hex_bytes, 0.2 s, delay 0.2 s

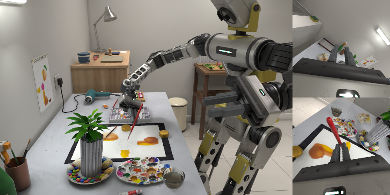R -57 457 966, 21 53 -82, -73 -47 -49, 8. L 140 186 462, -99 10 -13, -16 -47 87, 22. Base. Camera 572, 0 34 94, 100 0 0

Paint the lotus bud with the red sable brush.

7CD7EE825800800800FF7800800800800800800CD0800800800
